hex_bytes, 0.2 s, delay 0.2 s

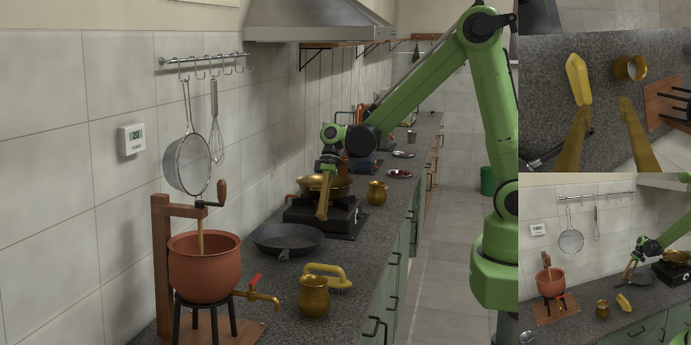R 195 547 1701, -18 88 -44, -28 -47 -84, 40. Camera 787, 0 24 97, 100 0 0

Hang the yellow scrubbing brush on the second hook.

82B7269927AA88F820959
